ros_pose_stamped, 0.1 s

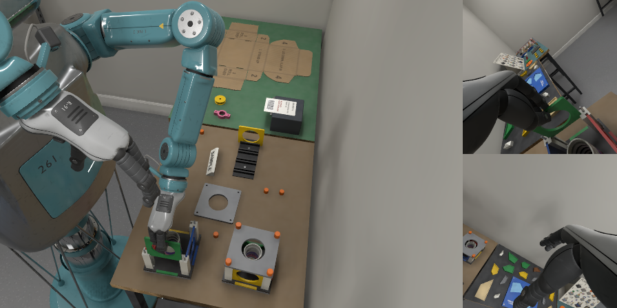R 413 -138 592, 0 0 -100, 100 0 0, 96, tips 15 -12 123, 21 106 124, 4 106 125. L 369 -26 175, 3 -18 -98, -23 96 -18, 1, tips 15 -37 124, 21 -52 125, 4 -54 125. Base. Camera 663 -356 997, -23 61 -76, 92 39 3
right_pose: {position: {x: 0.4130, y: -0.1384, z: 0.5920}, orientation: {x: 0.707, y: 0.708, z: 0.000, w: 0.000}}
right_gripper: {position: 0.0960}
right_thumb: {thumb_x: 0.0150, thumb_y: -0.0120, thumb_z: 0.1231}
right_index: {index_x: 0.0212, index_y: 0.1056, index_z: 0.1243}
right_middle: {middle_x: 0.0040, middle_y: 0.1063, middle_z: 0.1253}
left_pose: {position: {x: 0.3691, y: -0.0256, z: 0.1753}, orientation: {x: -0.116, y: 0.989, z: -0.093, w: 0.003}}
left_gripper: {position: 0.0007}
left_thumb: {thumb_x: 0.0151, thumb_y: -0.0374, thumb_z: 0.1240}
left_index: {index_x: 0.0215, index_y: -0.0525, index_z: 0.1253}
left_middle: {middle_x: 0.0042, middle_y: -0.0537, middle_z: 0.1249}
base: {forward: 0.0000, left: 0.0000, turn_left: 0.000}

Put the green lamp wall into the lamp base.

right_pose: {position: {x: 0.4129, y: -0.1377, z: 0.5921}, orientation: {x: 0.707, y: 0.708, z: 0.000, w: 0.000}}
left_pose: {position: {x: 0.3711, y: -0.0311, z: 0.1706}, orientation: {x: -0.121, y: 0.990, z: -0.067, w: 0.002}}
left_gripper: {position: 0.0000}
left_thumb: {thumb_x: 0.0154, thumb_y: -0.0458, thumb_z: 0.1216}
left_index: {index_x: 0.0208, index_y: -0.0459, index_z: 0.1226}
left_middle: {middle_x: 0.0043, middle_y: -0.0520, middle_z: 0.1237}
